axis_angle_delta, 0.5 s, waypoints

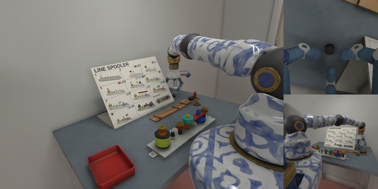R 428 -542 838, 0 0 -100, 59 80 0, 34, tips 0 -25 132, 21 13 132, -22 12 133. Base. Camera 178 395 1185, 43 -83 -35, -90 -43 -8

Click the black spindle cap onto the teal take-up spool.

position: 0.3 -0.2 -3.5; rotation: 0.01 -0.01 1.00 0.5; gripper: 3.0; thumb: 0.0 0.3 0.0; index: -0.1 -0.1 0.0; middle: 0.1 -0.1 0.0
base: 0.0 0.0 0.0
